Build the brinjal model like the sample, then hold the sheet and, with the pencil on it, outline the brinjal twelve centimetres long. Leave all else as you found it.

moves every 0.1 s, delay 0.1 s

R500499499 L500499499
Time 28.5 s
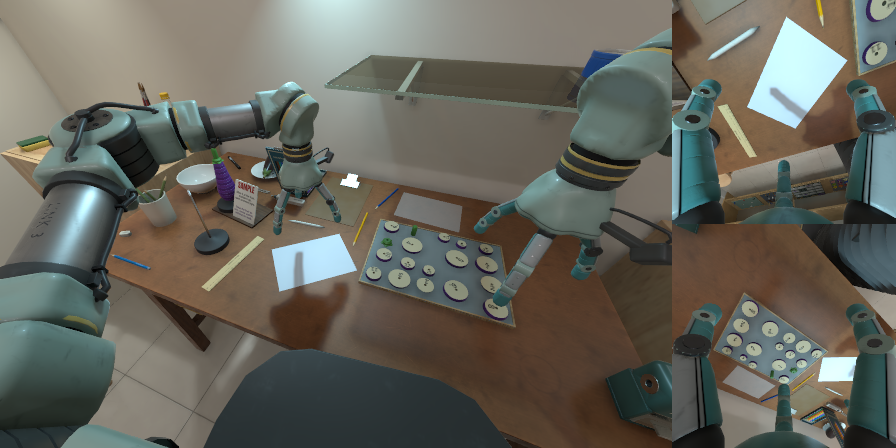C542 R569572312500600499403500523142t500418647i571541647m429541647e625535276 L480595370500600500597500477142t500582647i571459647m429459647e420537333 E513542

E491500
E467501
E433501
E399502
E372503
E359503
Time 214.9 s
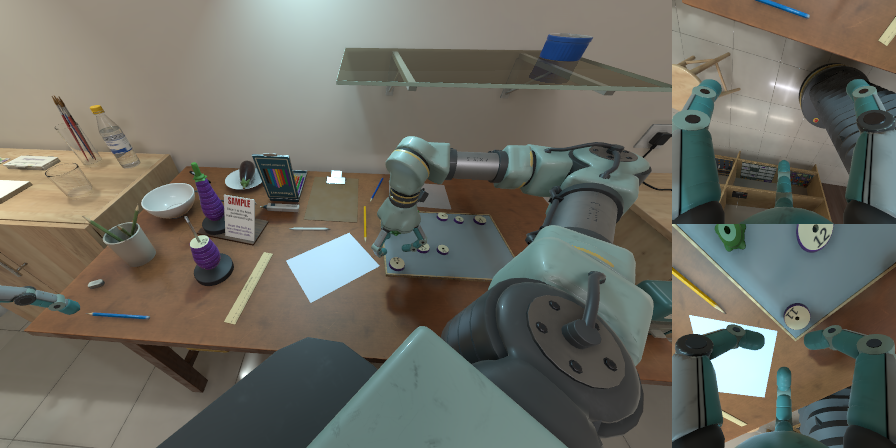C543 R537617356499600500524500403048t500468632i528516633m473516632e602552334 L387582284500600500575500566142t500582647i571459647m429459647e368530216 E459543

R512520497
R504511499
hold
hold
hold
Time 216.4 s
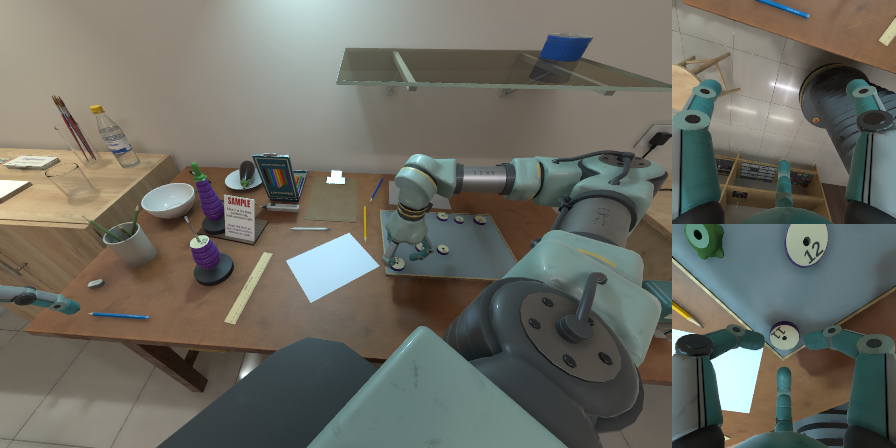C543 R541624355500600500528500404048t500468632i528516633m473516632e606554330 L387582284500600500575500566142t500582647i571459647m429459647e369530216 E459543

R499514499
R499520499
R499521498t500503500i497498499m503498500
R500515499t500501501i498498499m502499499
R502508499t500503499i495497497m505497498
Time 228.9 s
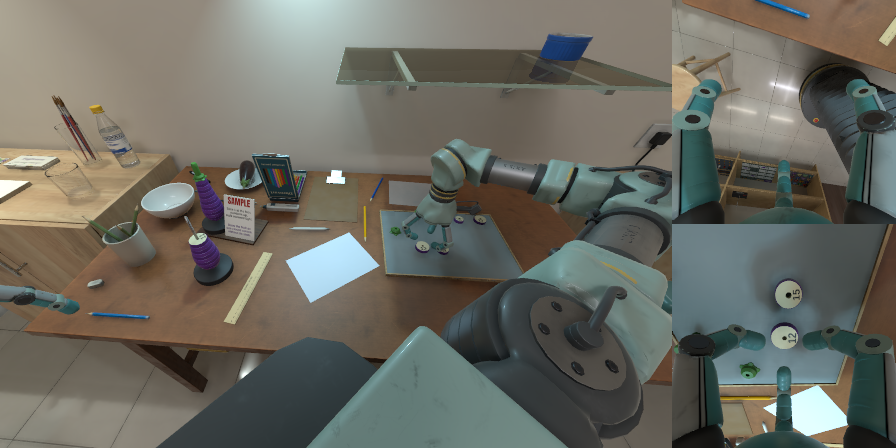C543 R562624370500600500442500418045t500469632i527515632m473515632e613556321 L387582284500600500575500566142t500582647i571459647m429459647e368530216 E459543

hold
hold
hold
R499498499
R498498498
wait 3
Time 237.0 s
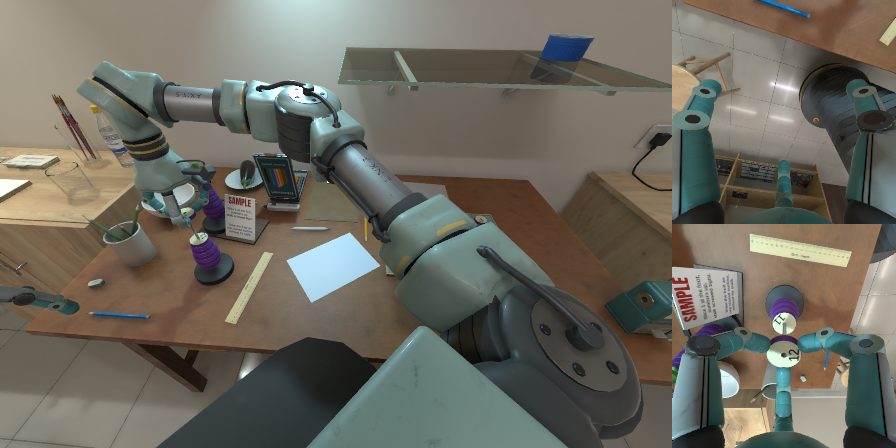C543 R420588352500600500442500418034t500475632i522512631m478512631e490535346 L387582284500600500575500566142t500582647i571459647m429459647e369529216 E459543

R502538499
R502539499m505498498
R501533500t500503499i496498498m504498498
R501521500t500501500i499499500m501499500
Rt500499500i501500500m499500500
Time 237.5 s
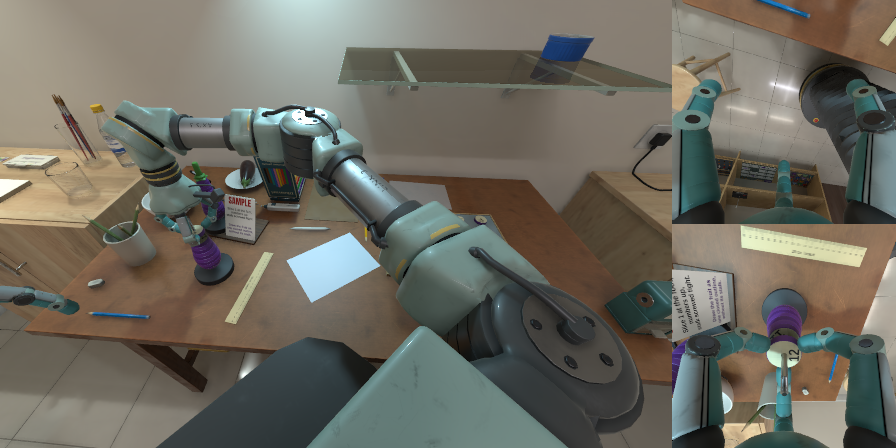C543 R420601352500600500442500419034t500475632i522512631m478512631e491544347 L387582284500600500575500566142t500582647i571459647m429459647e369529216 E459543

Rt500498500i502501500m498501500
R502500499t500497500i502501500m497501500
hold
Rt500498500i501501500m499501500
Rt500498500m499501500
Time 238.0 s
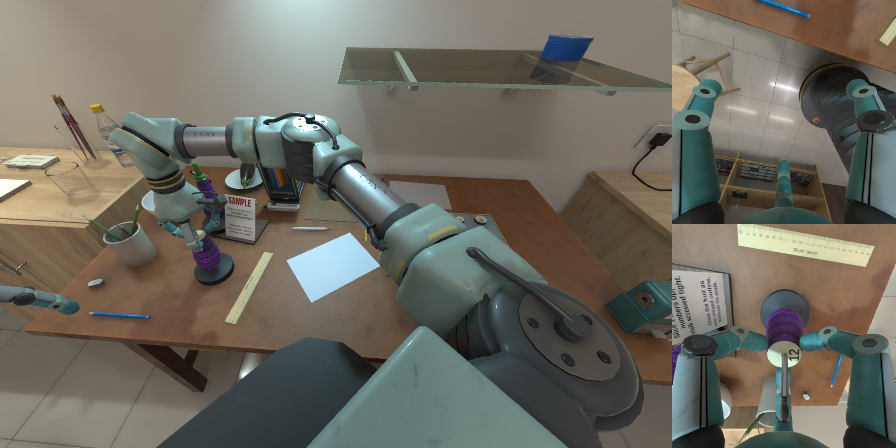C543 R420604352500600500442500418041t500472632i525514632m475514632e491546348 L387582284500600500575500566142t500582647i571459647m429459647e369529216 E459543

Ri501501501
Rt500499501
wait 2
R502487499m500501501
R503474499
R507455500
R514442500
R525436500
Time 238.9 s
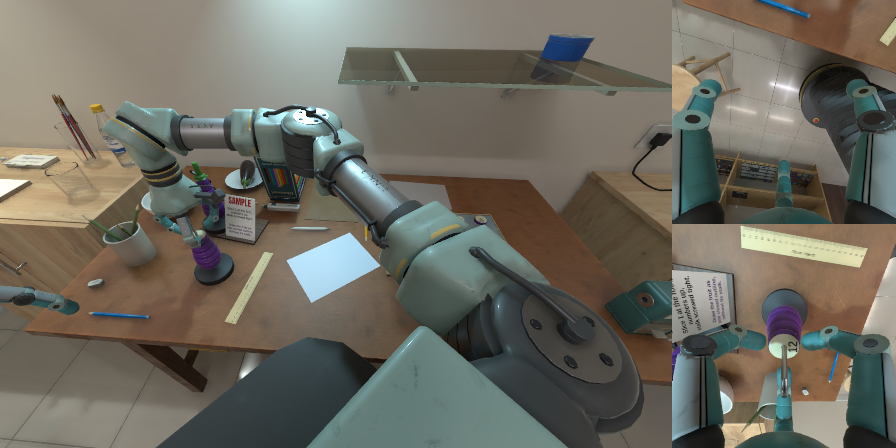C543 R421598352500600500442500419043t500470633i525514633m474515633e492542347 L387582284500600500575500566142t500582647i571459647m429459647e369529216 E459543

R538437500
R551446500500501500500
R562456501
R569469501
R574478501
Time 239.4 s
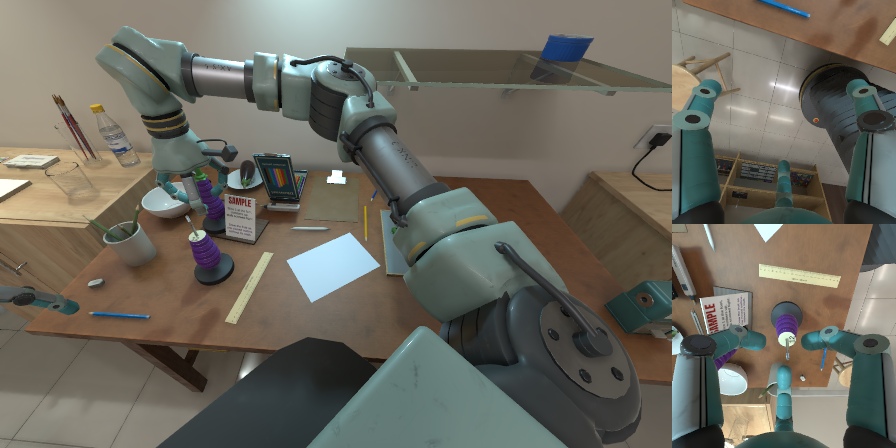C543 R435576352500600501442500419043t500470633i525514633m474515633e505527351 L387582284500600500575500566142t500582647i571459647m429459647e369529216 E459543

R576487501499501499500
R578493501
R578498502499502499500
R577503503
R576508503500503500500
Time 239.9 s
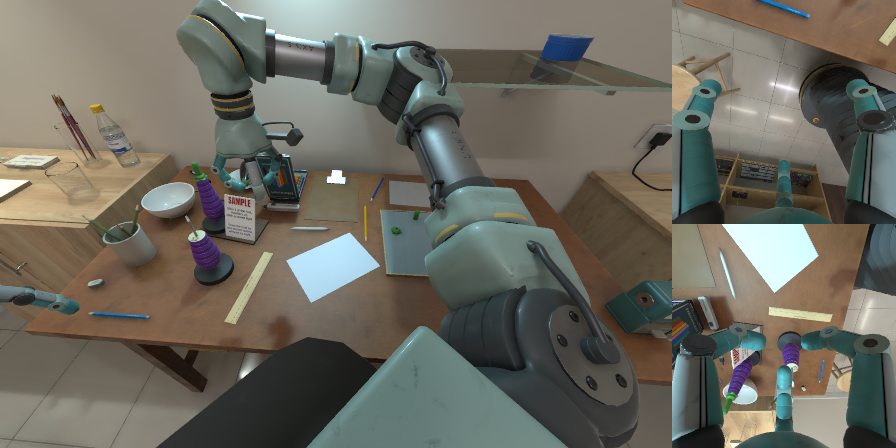C543 R464571353500600500441500420043t500470633i525514633m474515633e533525357 L387582284500600500575500566142t500582647i571459647m429459647e369530216 E459543

R575513504500503500500
R575519504500504500500
R573523505500504499500
R572526505500505499500
R571528506500504499500
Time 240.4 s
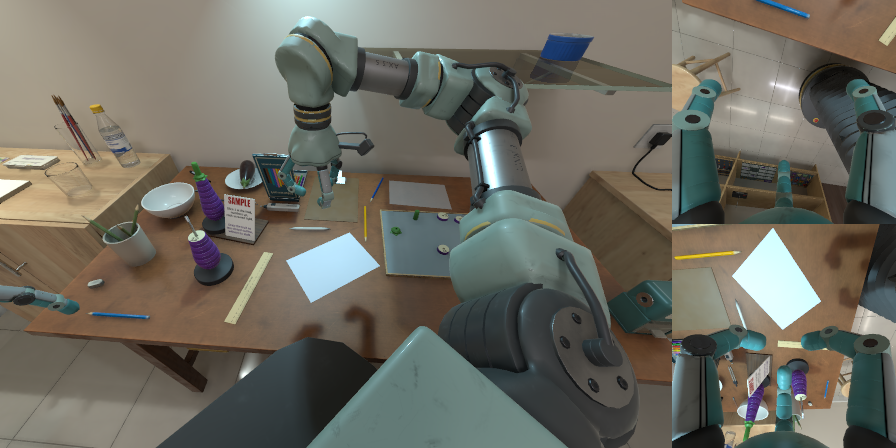C543 R493576355499600500437500422043t500470633i525514633m474515633e562532355 L387582284500600500575500566142t500582647i571459647m429459647e369530216 E459543

R570529506500504499500
R570530507500504499500
R569530507500505499500
R569531508500505500500
R569531508500505500500
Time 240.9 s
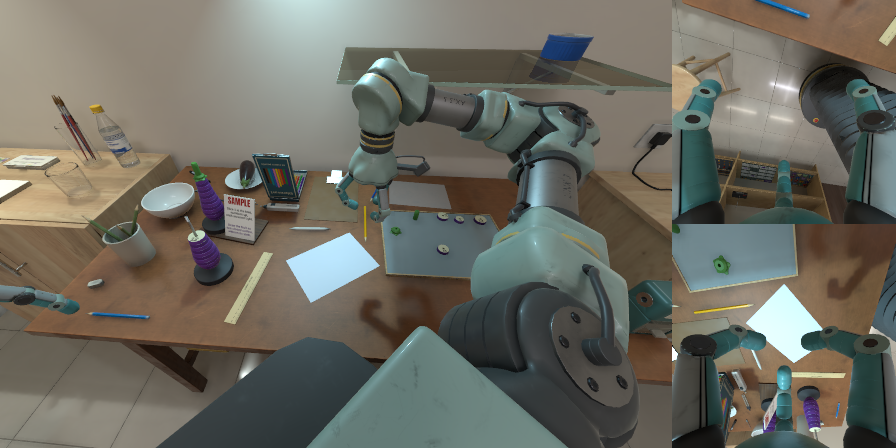C543 R520588358500600500433500426043t500470633i525514633m474515633e588543345 L387582284500600500575500566142t500582647i571459647m429459647e369530216 E459543

R569532508500504500500
R568532509500504499500
R568533509500505499500
R568532511500505499500
R568530513501505499500e528515460
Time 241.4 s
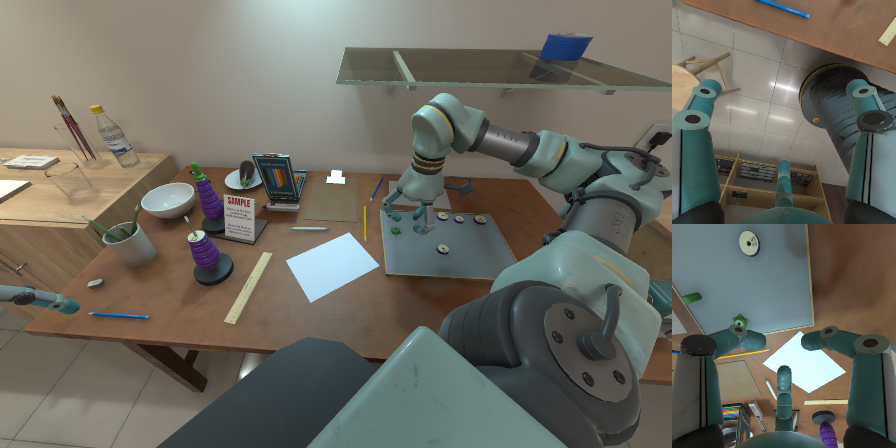C543 R547601362499600500428499430043t500470633i525514633m474515633e608553328 L387582284500600500575500566142t500582647i571459647m429459647e368530216 E459543

R568526518501505499500e522512466
R568522523501505499500e516510473
R567517529500504500500e509505484
R566512534500504500500e504501493
R564510538500504499500e498498504
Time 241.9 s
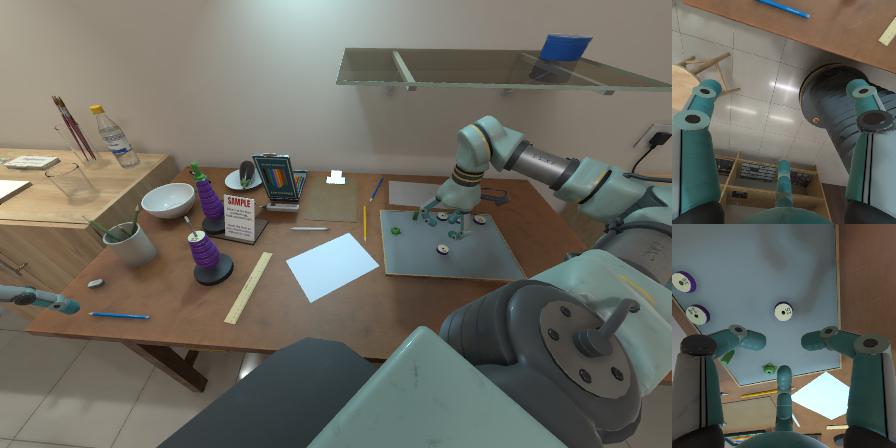C543 R574612370500600500424500435043t500470633i525514633m474515633e617559314 L387582284500600500575500566142t500582647i571459647m429459647e368530216 E459543

R563508541501505499500
R562507543501505499500
R562507544501505499500
R560508544501504499500
R555511541501504499500
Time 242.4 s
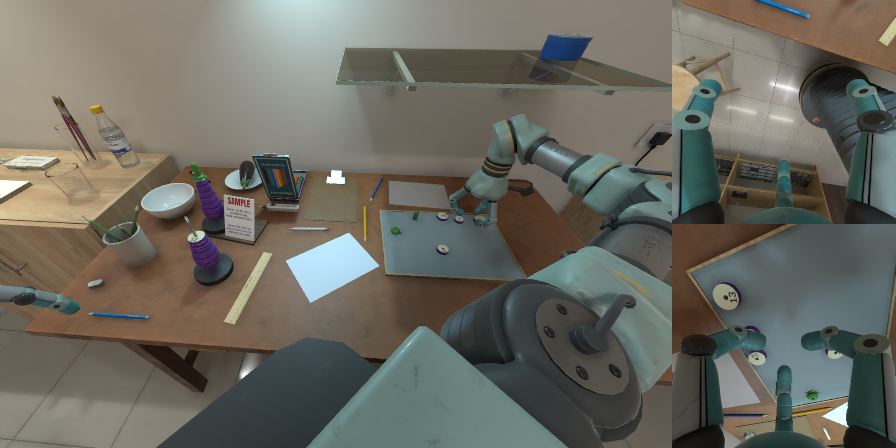C543 R599616386499600499420499440043t500470633i525514633m474515633e615557317 L387582284500600500575500566142t500582647i571459647m429459647e368530216 E459543

R542516532501503499500
R527519521
R513515510
R505508504
hold
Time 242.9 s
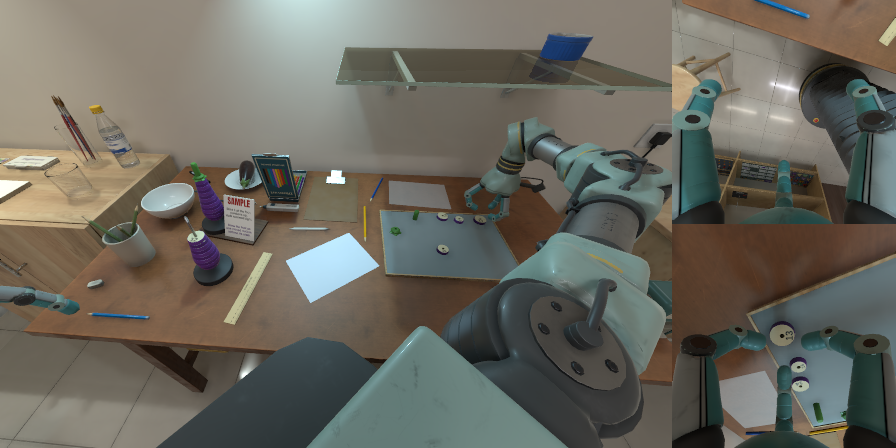C543 R615623398500600499418499443043t500470633i525514633m474515633e607554328 L387582284500600500575500566142t500582647i571459647m429459647e368530216 E459543

hold
hold
hold
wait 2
R498498498
R497498497
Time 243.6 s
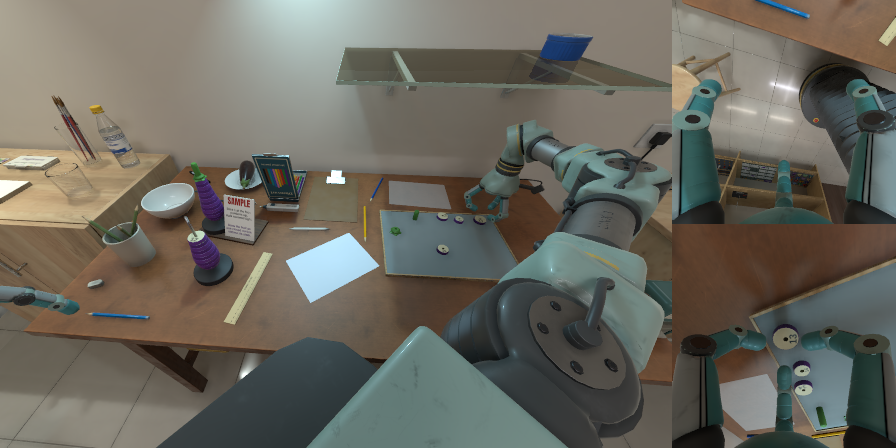C543 R615624398500600500418500443043t500470633i525514633m474515633e607554329 L387582284500600500575500566142t500582647i571459647m429459647e368530216 E459543

hold
hold
hold
R499505498
R498512498
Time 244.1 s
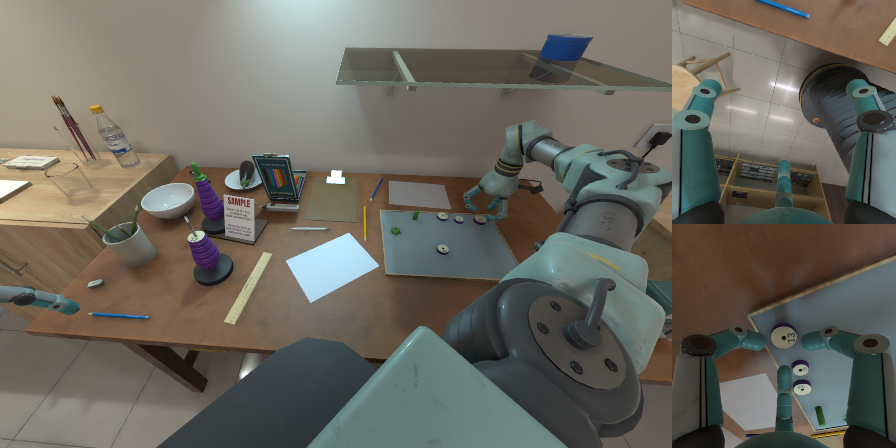C543 R614624398500600500418500443043t500470633i525514633m474515633e607555328 L387582284500600500575500566142t500582647i571459647m429459647e368530216 E459543

R498518498
R499520499
R499517499
R500513499
R500507498
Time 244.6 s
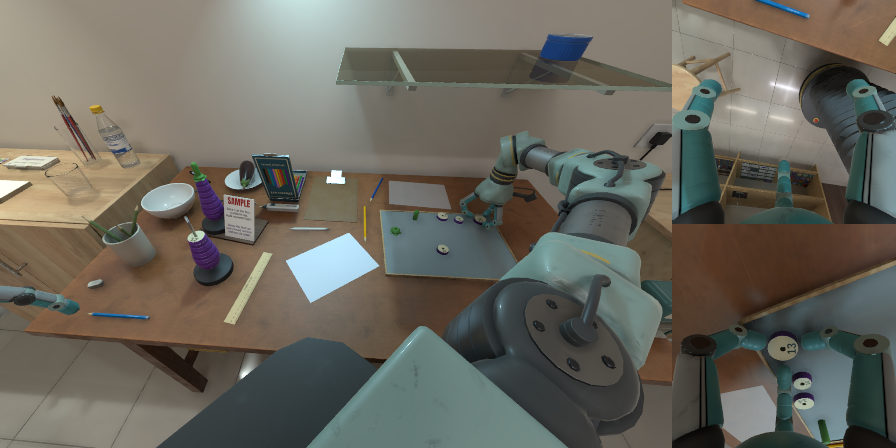C543 R614631398500600500418500443043t500470633i525514633m474515633e606555330 L387582284500600500575500566142t500582647i571459647m429459647e368530216 E459543

hold
hold
Rt500505500i496498500m503498500
Rt500513500i490495500m510494500
Ri490495500
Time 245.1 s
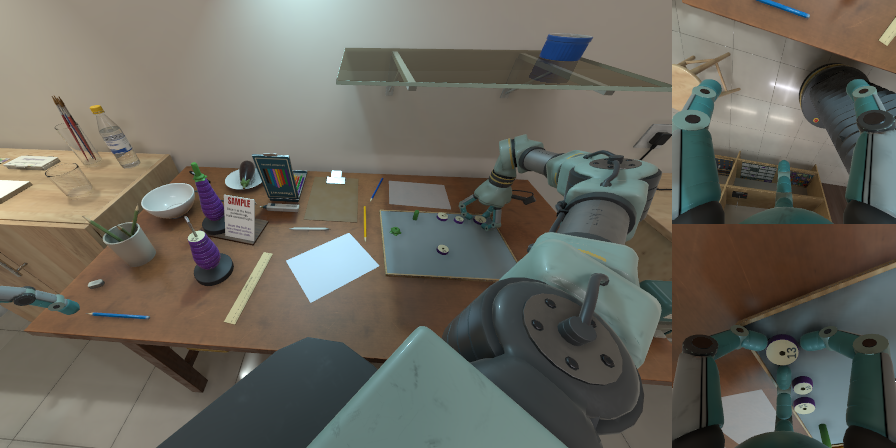C543 R614633398500600500418500443039t500473633i524513632m476514632e606555330 L387582284500600500575500566142t500582647i571459647m429459647e368530216 E459543

Rt500500499i498499499m502499499
Rt500500497i496498496m504498496
Rt500503496i494497495m506497495
hold
Rt500503498
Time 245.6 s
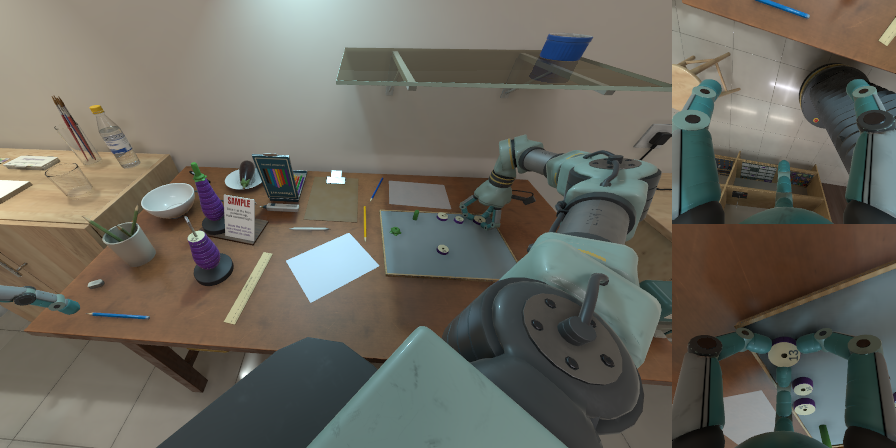C543 R614633398500600500418500443031t500477632i521512632m479512631e606555330 L387582284500600500575500566142t500582647i571459647m429459647e368530216 E459543

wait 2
R500493499
R499486499
R496475497
R490467494
R474468486500498500500e513503483
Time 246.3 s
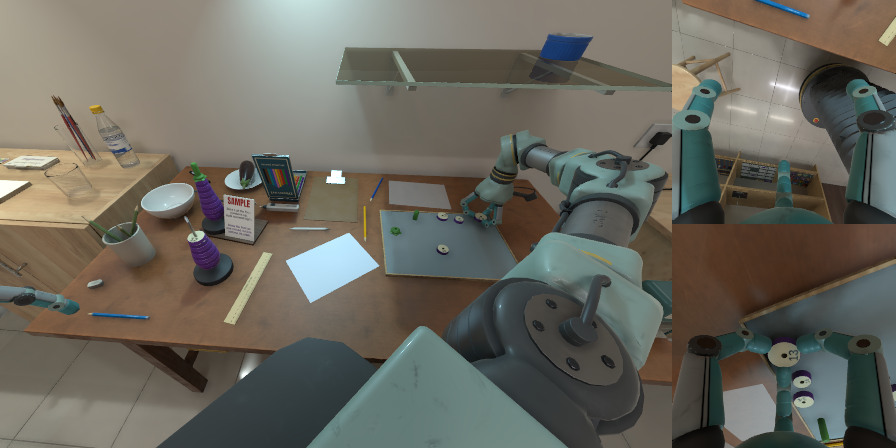C543 R613629398500600500418500443032t500477631i521512632m479512631e606555329 L387582284500600500575500566142t500582647i571459647m429459647e368530216 E459543

R456474478500496500500e516505479
R441480472500495500500e515506479
R435484468500494500500e511505485
R432485468500494501500e507502490
R432486467500494501500e502502497
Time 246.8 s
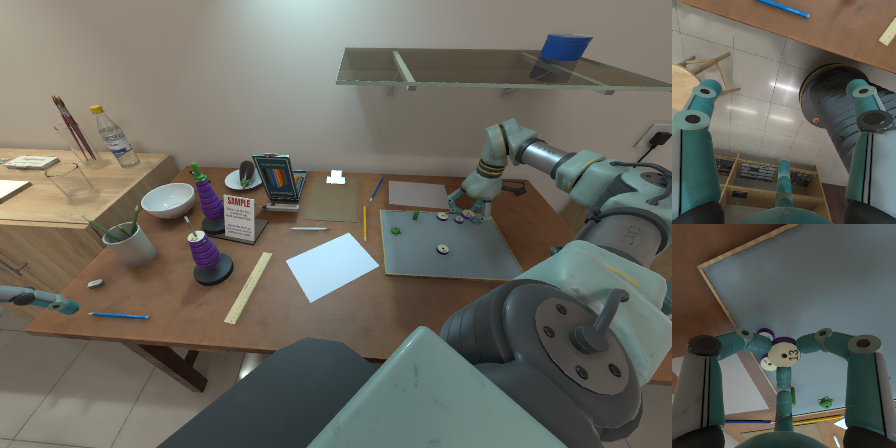C543 R595620389501600500421501439031t500477631i521512632m479512631e612556321 L387582284500600500575500566142t500582647i571459647m429459647e368530216 E459543

R432487467500494501500e499502501
R432487467500494501500
R431487467499494501500
R431487468499495501500
R430485470499495500500
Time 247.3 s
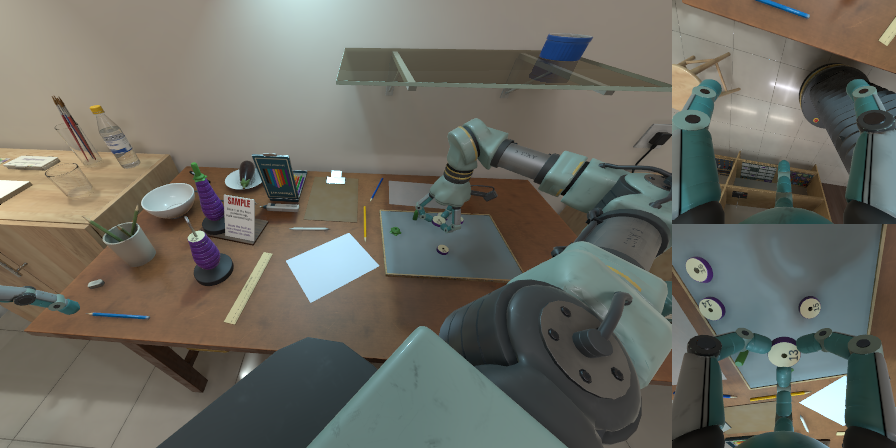C543 R568616377500600501426501433031t500477631i521512632m479512631e613557321 L387582284500600500575500566142t500582647i571459647m429459647e368530216 E459543

R430484473500496500500
R430482476500497500500
R430480479500498501500
R429478482
R429476485
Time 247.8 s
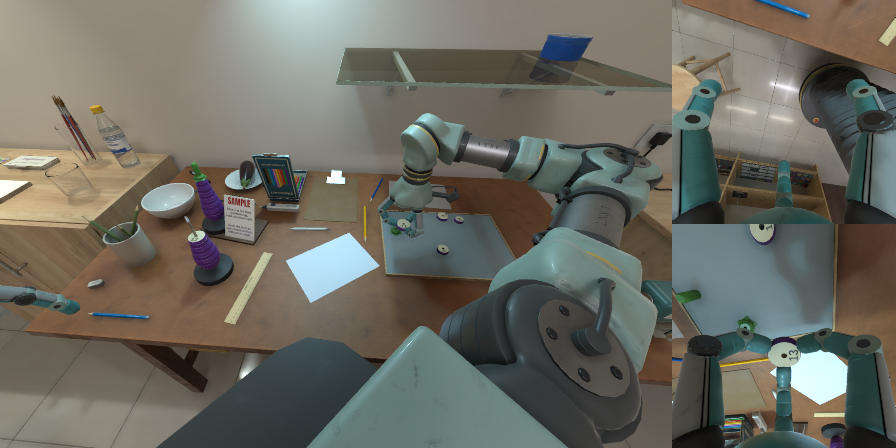C543 R541609368500600501429501429031t500477631i521512632m479512631e604553332 L387582284500600500575500566142t500582647i571459647m429459647e368530216 E459543

R429476486e446478541
R429475487
R429475487
R429474487500499500500
R428474487
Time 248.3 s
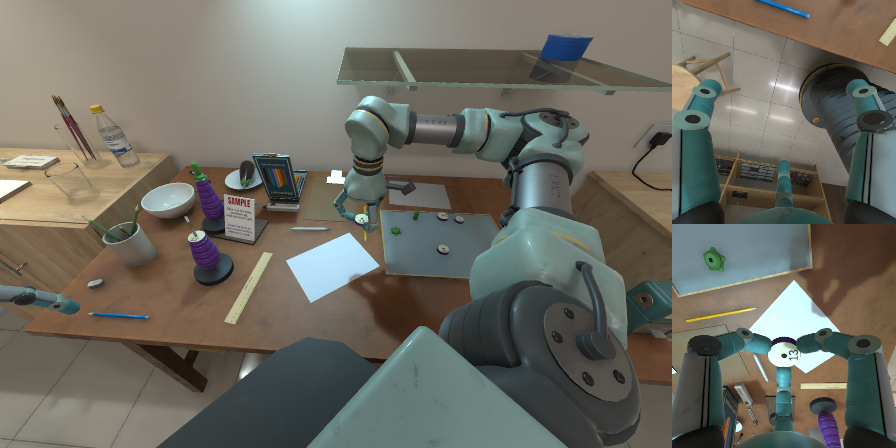C543 R513600363500600501429501429031t500477631i521512632m479512631e584544348 L387582284500600500575500566142t500582647i571459647m429459647e369530216 E459543

R428475487
R428475488
R429475487t500502499i495496497
R429475487e429480510
R429475487500499501500e428480505
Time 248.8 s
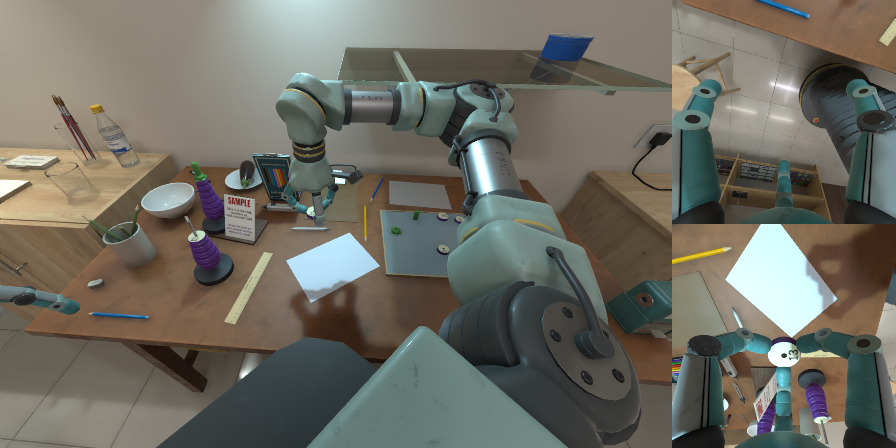C543 R485591359501600500430501429032t500476632i521511632m479512631e558537357 L387582284500600500575500566142t500582647i571459647m429459647e369530216 E459543

R429475488
R429475488
R429475488
R429475488500499501500
R429476489500497501500
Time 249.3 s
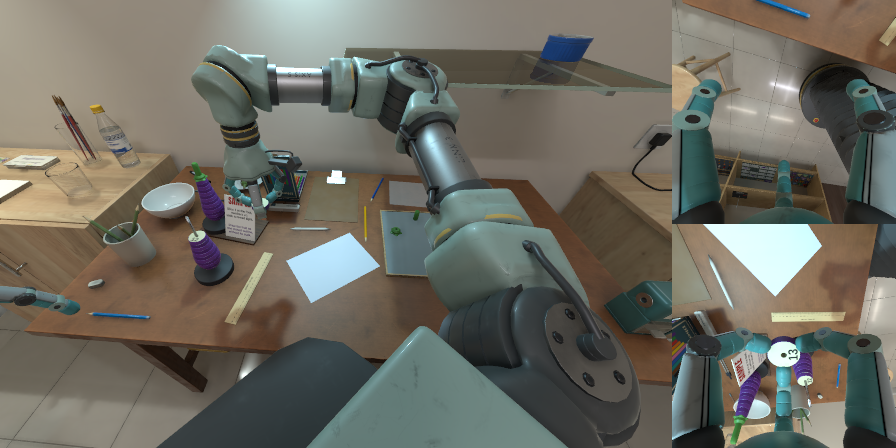C543 R457582355501600500431500428032t500476632i521510632m479512631e530529358 L387582284500600500575500566142t500582647i571459647m429459647e369530216 E459543

R429479490500494501500
R429485493501492500500
R431493495501490500500
R442505497501491501500
R456515498500492501500
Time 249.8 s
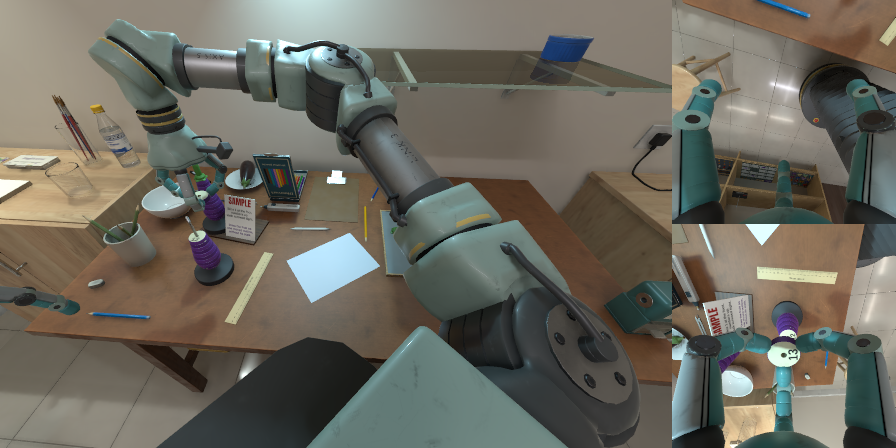C543 R429576352501600500437500422032t500476632i521510632m479512631e502524349 L387582284500600500575500566142t500582647i571459647m429459647e369530216 E459543

R475523500
R488525500t500503499m504497497
R497519500
hold
hold
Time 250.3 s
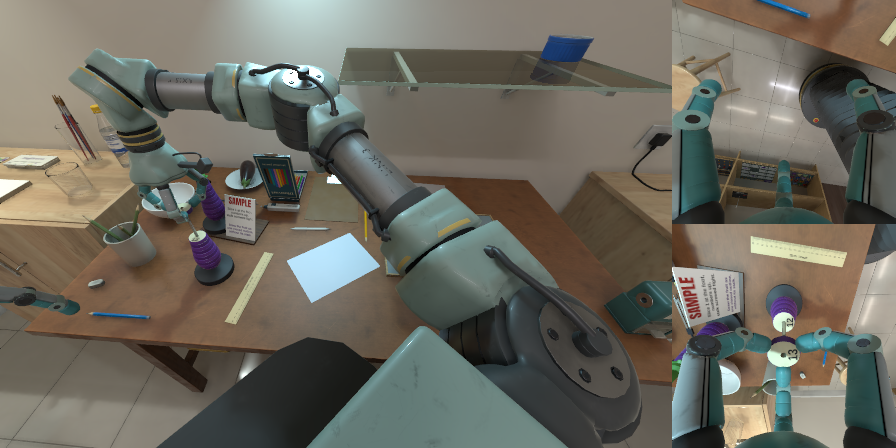C543 R420584352500600500442500419032t500476632i521510631m479511631e490529344 L387582284500600500575500566142t500582647i571459647m429459647e369530216 E459543

hold
Ri494498497m504497498
hold
hold
hold
R502499500
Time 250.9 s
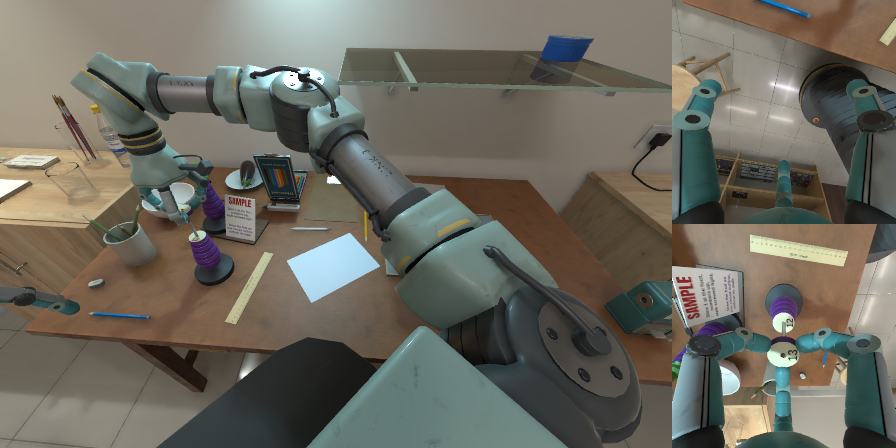C543 R420585352500600500442500419032t500476632i520511631m478511631e490529344 L387582284500600500575500566142t500582647i571459647m429459647e369530216 E459543

R503500500
R504500500
hold
R503499500
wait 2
R501502499
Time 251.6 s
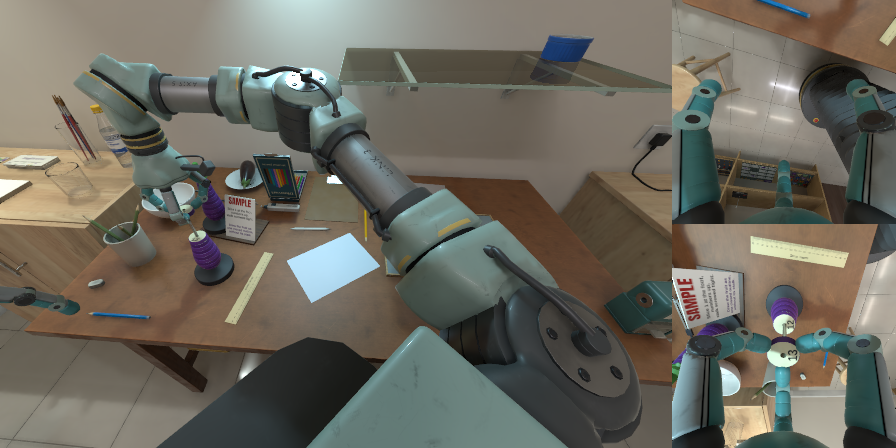C543 R420585352500600500442500419032t500476632i520511631m478511631e491530345 L387582284500600500575500566142t500582647i571459647m429459647e369530216 E459543

R501505499
R501509499
R501513499m505498498
R502523499
R502534499
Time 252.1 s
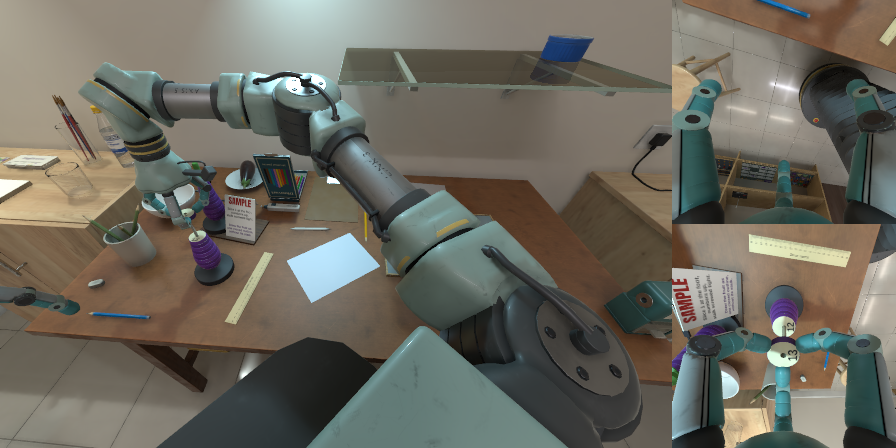C543 R420588352500600500442500419032t500476632i520511631m478511631e491531345 L387582284500600500575500566142t500582647i571459647m429459647e369530216 E459543

R502539499
R502537500i496498498m504499498
R501525500t500501499i499499499m501499499
Rt500499500i501500500m499500500
Rt500497500i502501500m498501500
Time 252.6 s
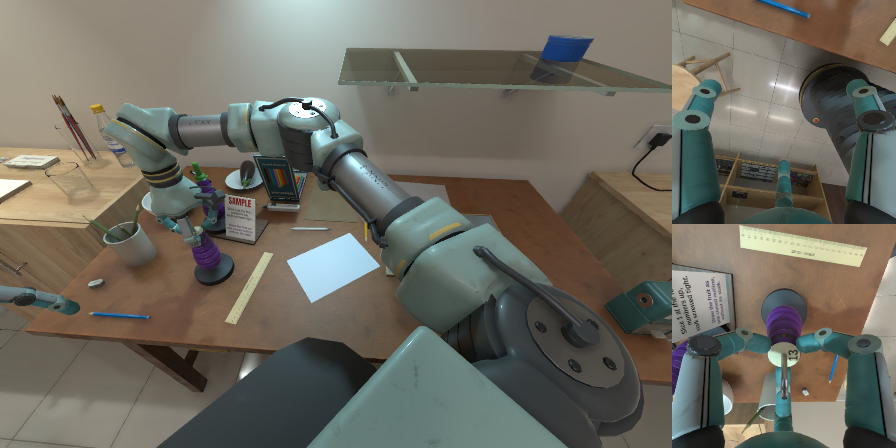C543 R420602352500600500442500419032t500476632i521511632m478512631e491540347 L387582284500600500575500566142t500582647i571459647m429459647e369530216 E459543

R502500499t500496500i502501500m497501500
Ri502501500m498501500
Ri502501500
Ri501502501m500501501
Rt500499501
Ri501501501m500501501
hold
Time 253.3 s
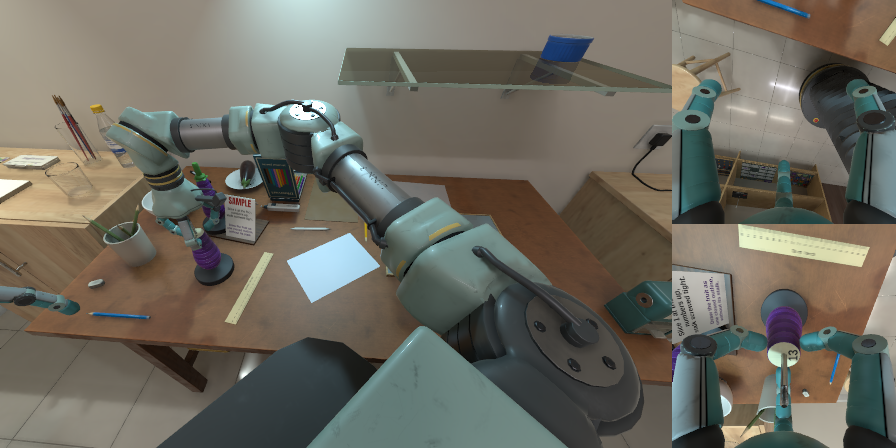C543 R420602352500600500442500419041t500471633i525514633m475514633e491540347 L387582284500600500575500566142t500582647i571459647m429459647e369530216 E459543

Rm500501500
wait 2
R502487499
R504474499
R509456500
R517444500
R530439501
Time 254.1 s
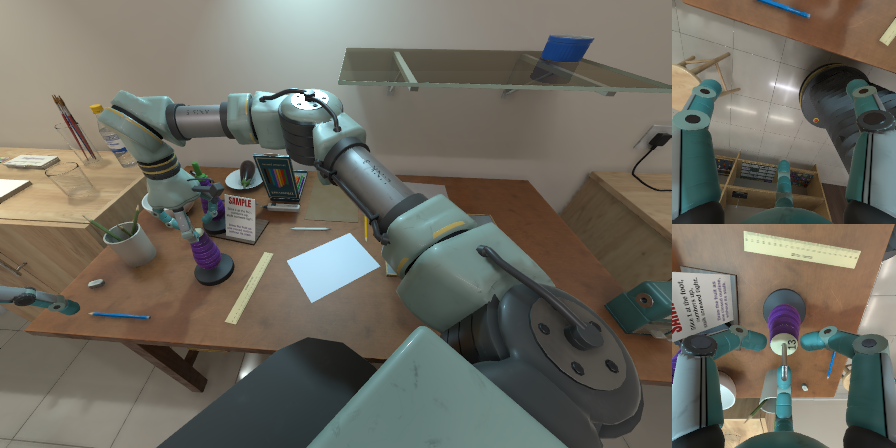C543 R421594352500600500442500419041t500471633i525514633m475514633e492537347 L387582284500600500575500566142t500582647i571459647m429459647e369530216 E459543

R542441501
R555452502
R565463502500500500500
R572475502
R575483502
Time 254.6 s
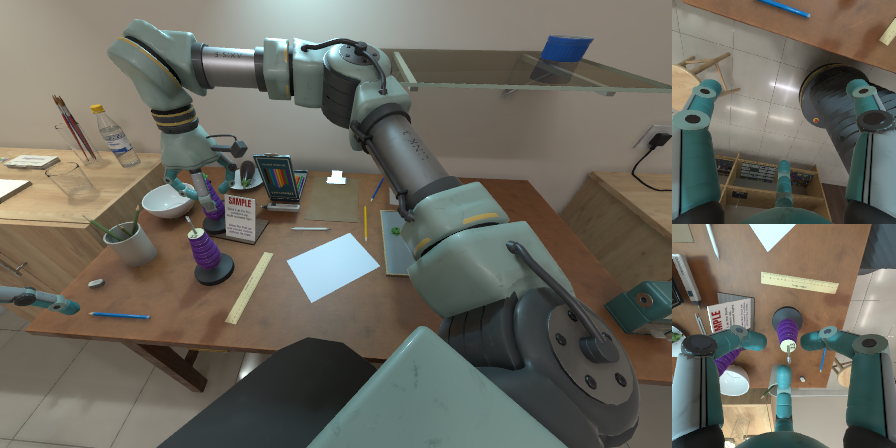C543 R439575353499600500442500419041t500471633i525514633m475514633e507523351 L387582284500600500575500566142t500582647i571459647m429459647e369530216 E459543

R576488502
R577491503
R577495503500501499500
R576500503500502499500
R574510504499505499500
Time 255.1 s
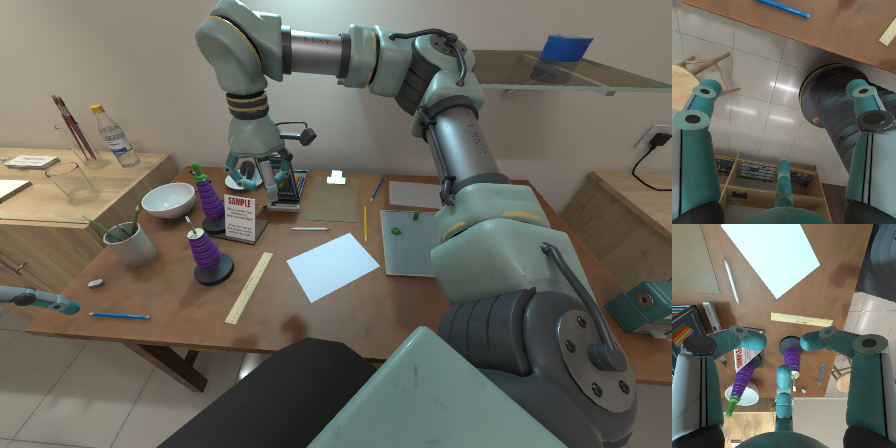C543 R469571354499600501441500419041t500471633i525514633m475514633e536521356 L387582284500600500575500566142t500582647i571459647m429459647e369530216 E459543

R571519505499508499500
R568529507499510499500
R566535508500511500500
R564539510500511500500
R563540511500510500500
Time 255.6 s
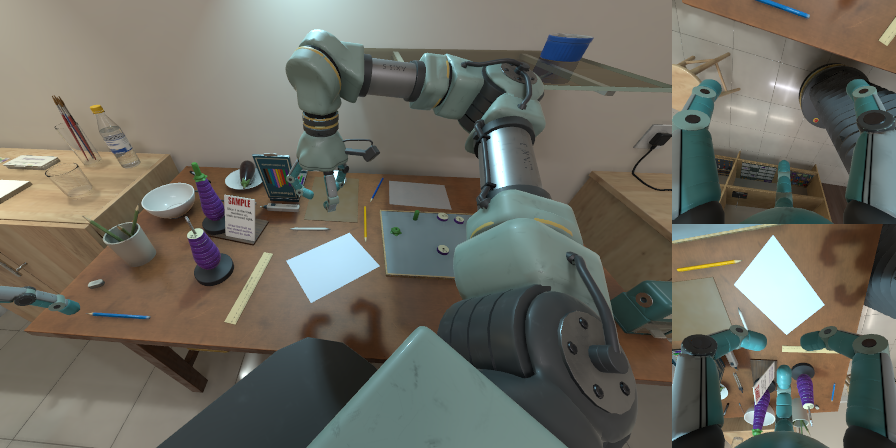C543 R496580357500600500433500426041t500471633i525514633m475514633e563529354 L387582284500600500575500566142t500582647i571459647m429459647e369530216 E459543

R562540512500509499500
R562541512500508499500
R562541512500508499500
R562541512500508500500
R562539514500508500500
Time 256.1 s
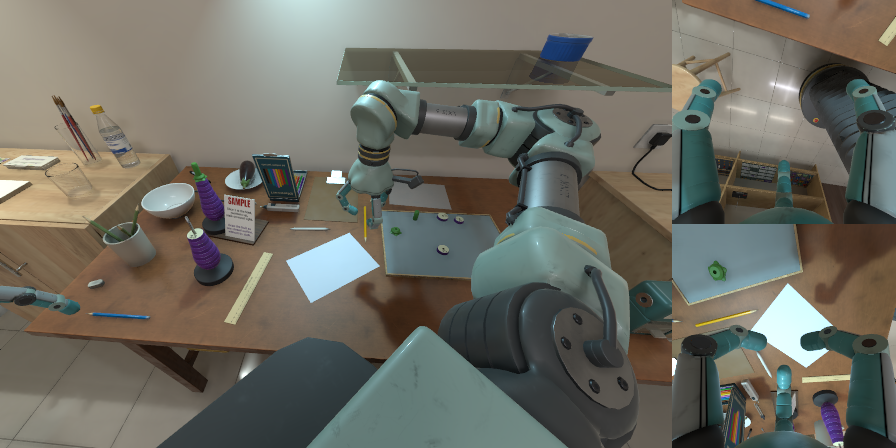C543 R520597362500600500424500435041t500471633i525514633m475514633e586543346 L387582284500600500575500566142t500582647i571459647m429459647e369530216 E459543

R563537517501508500500
R563533522501508499500
R563529527501508499500
R562523533501508499500
R562518537500508499500
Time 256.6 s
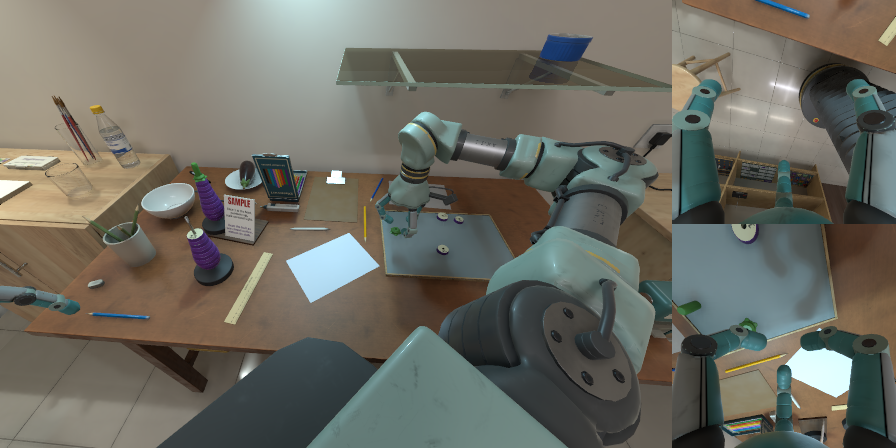C543 R544611370500600500418500443041t500471633i525514633m475514633e603552333 L387582284500600500575500566142t500582647i571459647m429459647e368530216 E459543

R561514541500507500500e508506489
R560511544500507500500e504504494
R559508545501506500500e499503501
R559507546501506499500
R557507546501505499500
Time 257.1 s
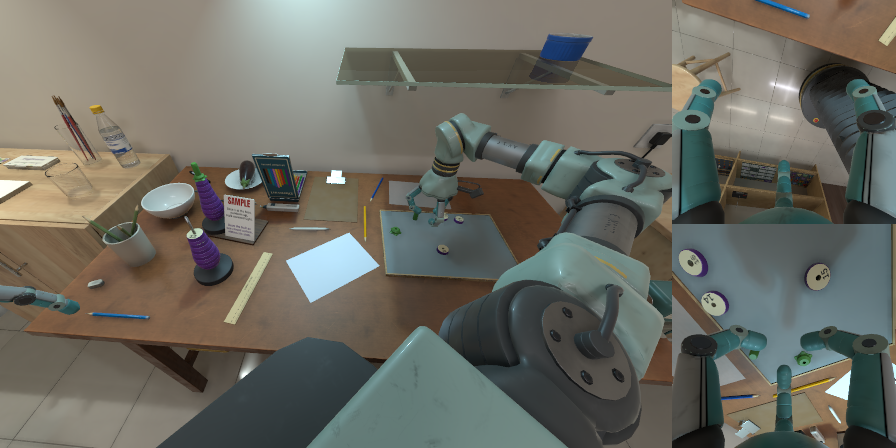C543 R568617387499600499413499452041t500471633i525514633m475514633e607555328 L387582284500600500575500566142t500582647i571459647m429459647e368530216 E459543

R553509543501505499500
R540514533
R526518521
R513515510
R505509504
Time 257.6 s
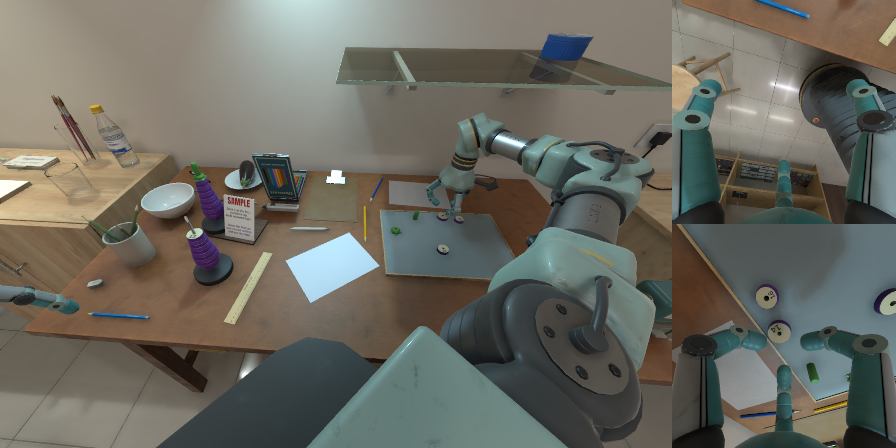C543 R585622401499600500410499456041t500471633i525514633m475514633e603553333 L387582284500600500575500566142t500582647i571459647m429459647e368530216 E459543

hold
hold
hold
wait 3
R498497498
R498497497
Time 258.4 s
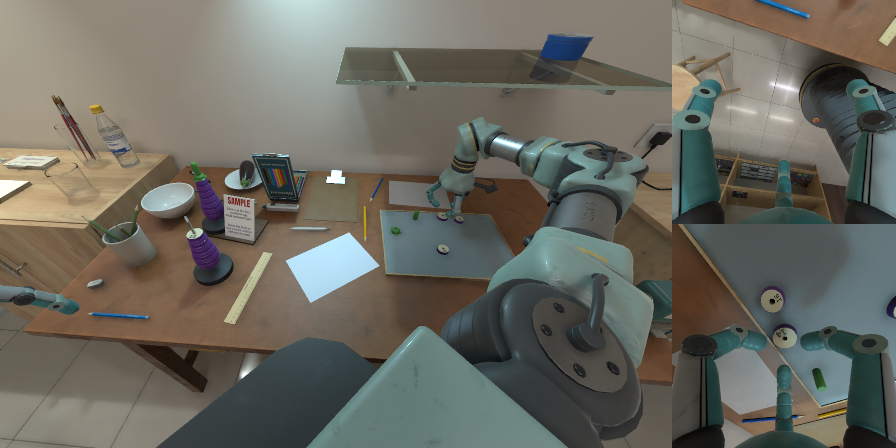C543 R586624402500600500410500456041t500471633i525514633m475514633e602553334 L387582284500600500575500566142t500582647i571459647m429459647e368530216 E459543

hold
hold
hold
R500506499
R499514499
R499520499
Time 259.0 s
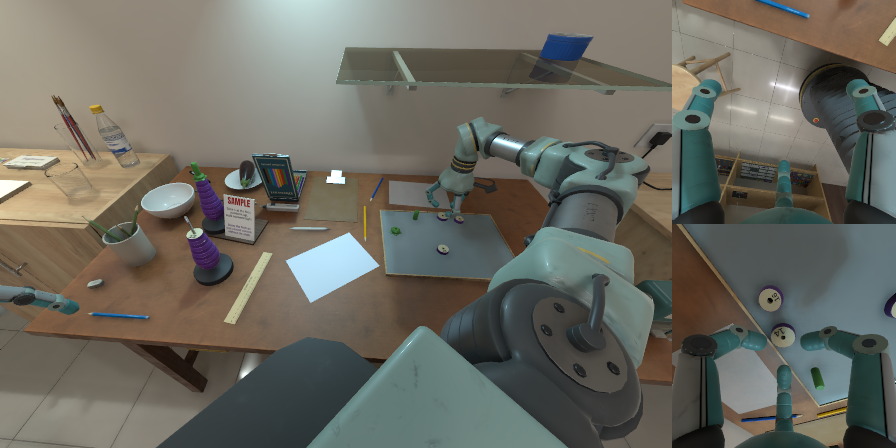C543 R586624402500600500410500456041t500471633i525514633m475514633e602553334 L387582284500600500575500566142t500582647i571459647m429459647e368530216 E459543

R499520499
R500514499
hold
hold
Rt500504500i497499500m503498500
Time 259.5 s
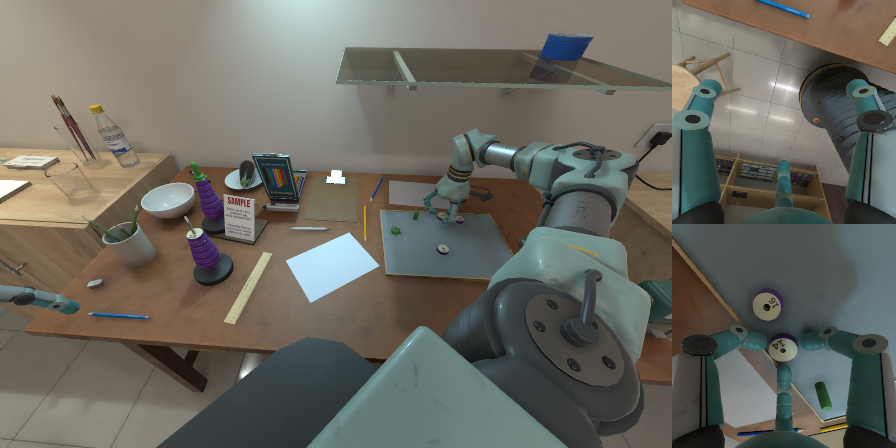C543 R586631402500600500410500456041t500471633i525514633m475514633e601554335 L387582284500600500575500566142t500582647i571459647m429459647e368530216 E459543

Rt500503499i497499499m503498499
R499499498t500503500i497499500m502498500
Rt500501499i498499499m502499499
Rt500501500i499499500m501500500
Ri498498499m503499499
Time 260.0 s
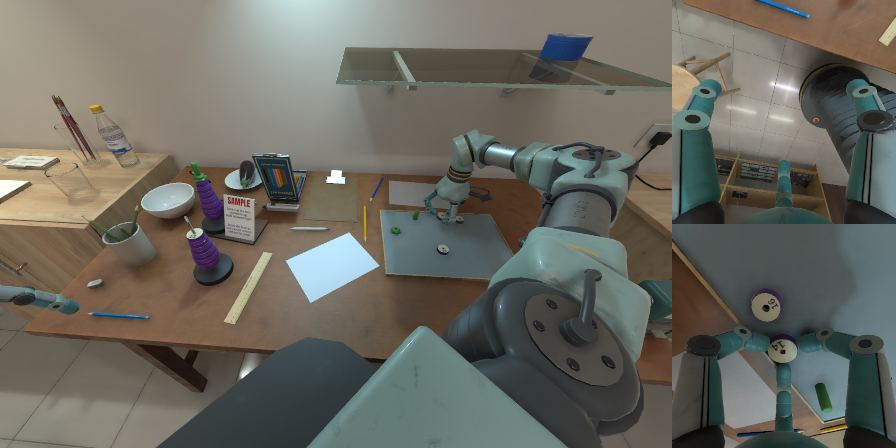C543 R585632402500600500410500456035t500474632i522513632m478512632e601554335 L387582284500600500575500566142t500582647i571459647m429459647e368530216 E459543

Rt500499501i500500501m499500501
Rt500500501m499500501
hold
R500500499t500501500
R500502499t500505500i496498500m504498500
R500503499t500505500i495497500
Rt500502500i498499500m505497500
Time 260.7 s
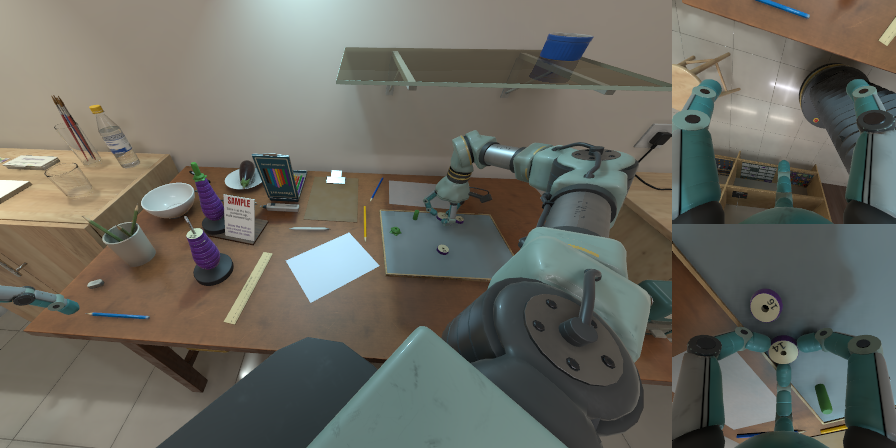C543 R585632402500600500410500456032t500476633i521512633m479512633e601554335 L387582284500600500575500566142t500582647i571459647m429459647e368530216 E459543

Rt500501498i497498498m502499498
Rt500503497i494497496m505497496
Rt500505497i492496495m507496495
hold
hold
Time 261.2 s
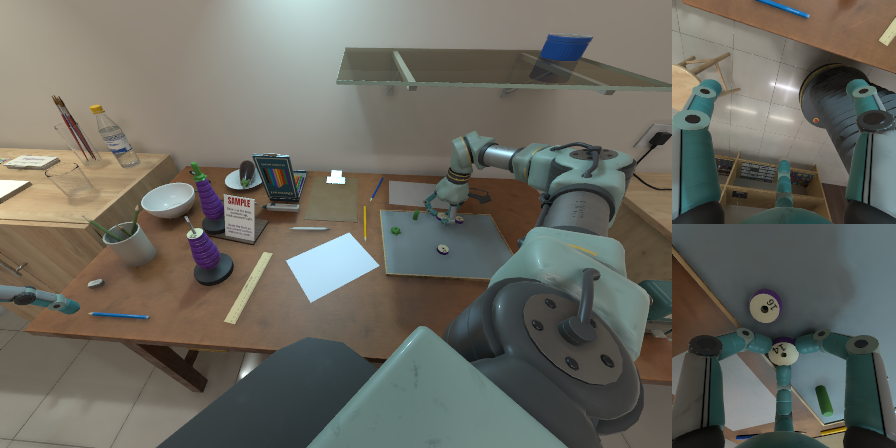C543 R585633402500600500410500456029t500477632i519511632m480511632e601554336 L387582284500600500575500566142t500582647i571459647m429459647e369530216 E459543

R500494498
R500487498
R500474498
R497463497
R482461490
R465465481500499500500
